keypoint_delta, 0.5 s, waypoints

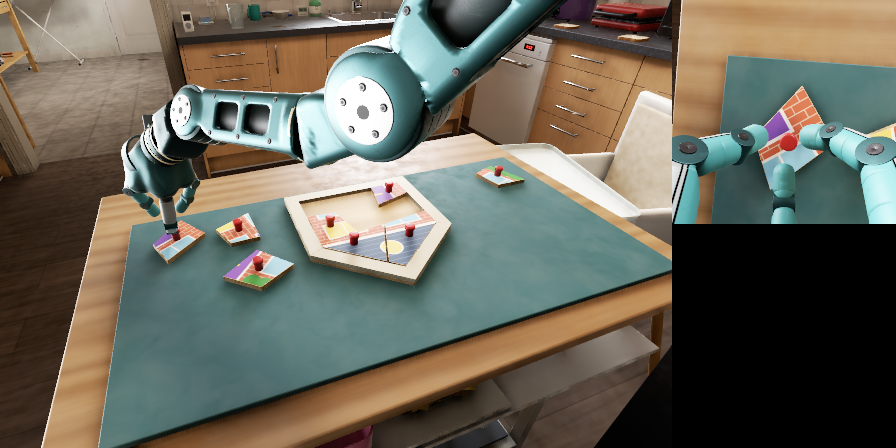R -289 360 549, -24 92 31, 96 27 -6, 30, tips 0 -23 152, 20 12 153, -20 12 153. Base. Camera 436, -1 58 82, 100 1 0

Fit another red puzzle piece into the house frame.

R501516501495498501504500501t500500500i500500500m500500500 B500500500
